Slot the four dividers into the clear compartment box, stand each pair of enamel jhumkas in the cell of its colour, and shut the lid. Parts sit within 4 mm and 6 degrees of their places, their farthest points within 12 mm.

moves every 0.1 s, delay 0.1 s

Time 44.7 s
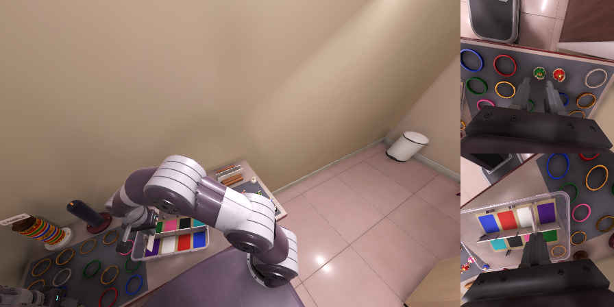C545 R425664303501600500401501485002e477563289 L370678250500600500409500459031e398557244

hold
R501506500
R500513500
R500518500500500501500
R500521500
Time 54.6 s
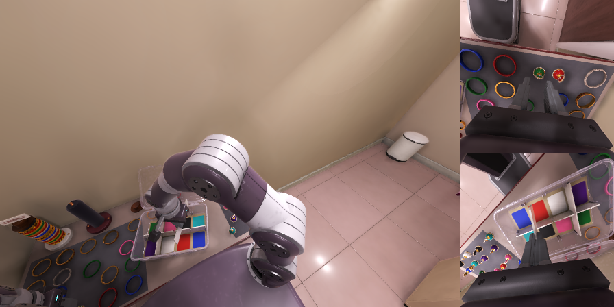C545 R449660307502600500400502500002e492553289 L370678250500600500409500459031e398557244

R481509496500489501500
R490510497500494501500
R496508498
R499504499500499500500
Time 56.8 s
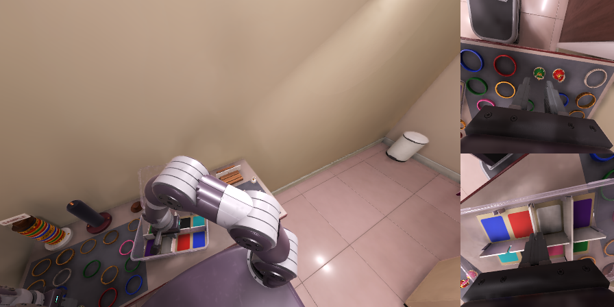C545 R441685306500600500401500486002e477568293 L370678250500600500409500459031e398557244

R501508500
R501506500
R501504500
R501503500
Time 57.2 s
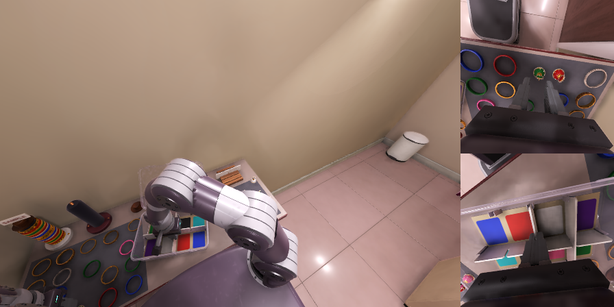C545 R441687306500600500401500486002e476570294 L370678250500600500409500459031e398557244

hold
hold
R501500500
hold
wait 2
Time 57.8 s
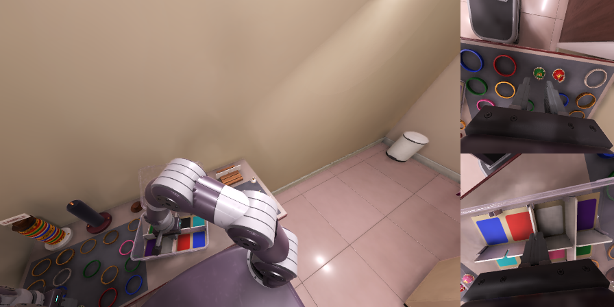C545 R441687306500600500401500486002e476570294 L370678250500600500409500459031e398557244

R501499500
hold
hold
hold
R501499500500500500515
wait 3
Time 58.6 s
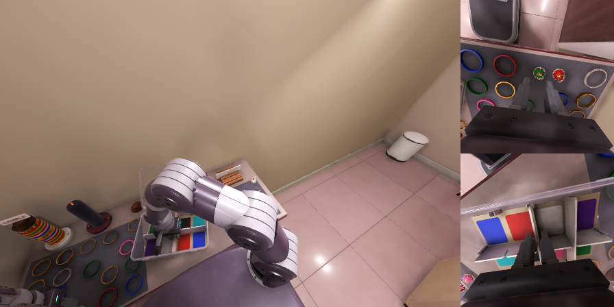C545 R441687306500600500401500486017e476570294 L370678250500600500409500459031e398557244

R501498499
R501494499
R501486500
R503471501
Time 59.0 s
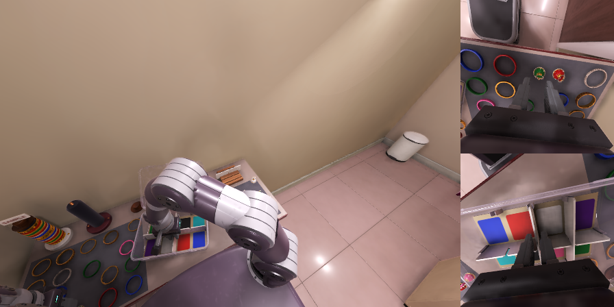C545 R441684306500600500401500486017e477568293 L370678250500600500409500459031e398557244

R506458502500502500500
R513455507500505500500
R523460514500509500500
R533474523500514500500
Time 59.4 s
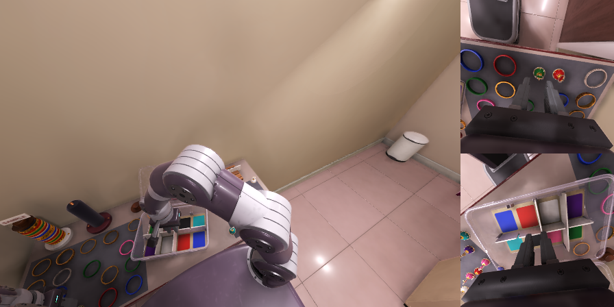C545 R446666310499600500400499493017e489556292 L370678250501600500409500459031e398557244

R542488530500517499500
R546496535500520499500
R547498538500521500500
R545499542500522500500
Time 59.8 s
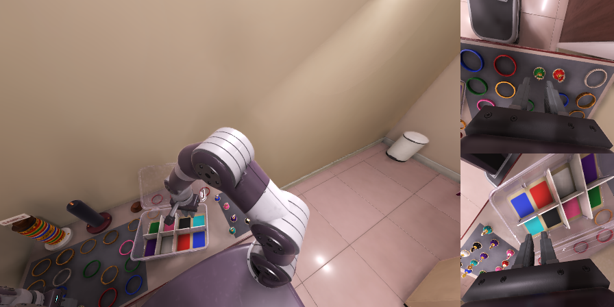C545 R464663324499600500402499521017e501551297 L370678250501600500409500459031e398557244

R542500545500522499500
R538500548501521499500
R533500551501521499500
R529500554501522499500
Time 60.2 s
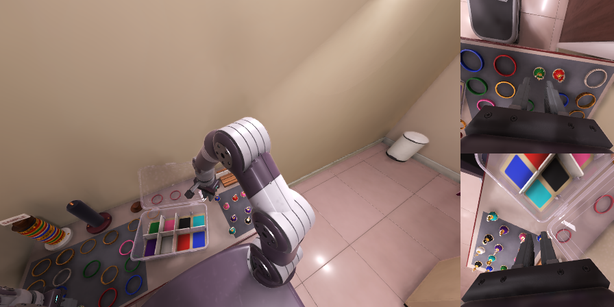C545 R480663345498600499414499552017e508553307 L370678250500600500409500459031e398557244

R525500556501521499500
R521500558500520499500
R517499559501519499500
R514500558501519500500
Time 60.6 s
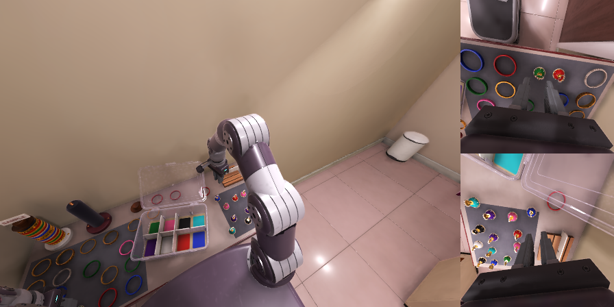C545 R489663370499600499434500575017e510559322 L370678250500600500409500459031e398557244

R512502554501518500500
R510509546501515500500
R508515535501511500500
R506520522501507500500
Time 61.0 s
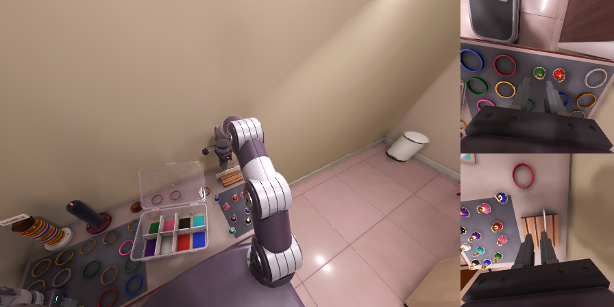C545 R493667390499600499452501588017e511571334 L370678249500600500409500459031e398557243

R504521512502504500500
R502516505
R501509501
hold
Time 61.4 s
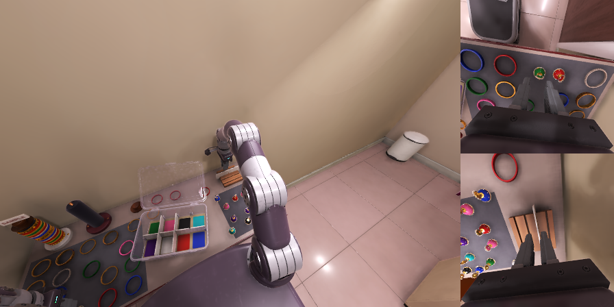C545 R494674393499600500456500590017e511576338 L370678249500600500409500459031e398557243

R501500500
R501500500500500500500
hold
hold
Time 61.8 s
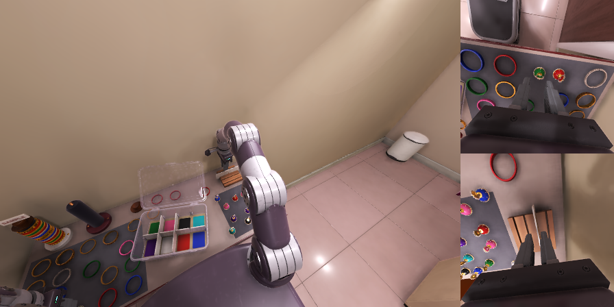C545 R494674393499600500456500590017e511576338 L370678250500600500409500459031e398557243

hold
R501505500
R502511501500500499500
R503517501
R503521501
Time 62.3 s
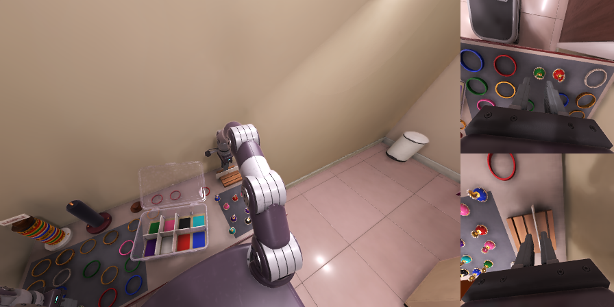C545 R494678394500600500455500590017e510579340 L370678250500600500409500459031e398557244

R502519501
R501514500
R501509499
R501504499
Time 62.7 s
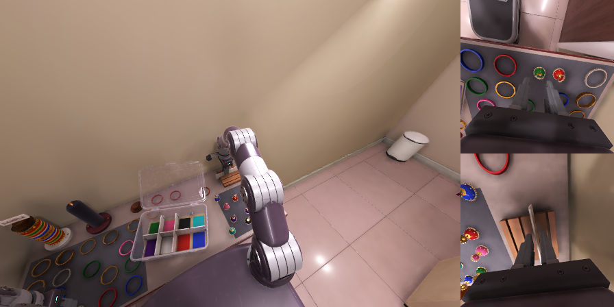C545 R495686394500600500456500590017e510584342 L370678249500600500409500459031e398557243

R501501499
R501500499500500500483
hold
hold
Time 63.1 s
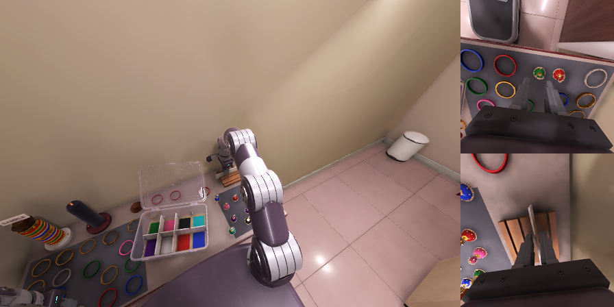C545 R495686394500600500456500590002e510584342 L370678250500600500409500459031e398557243

hold
hold
R501493499
R501484499
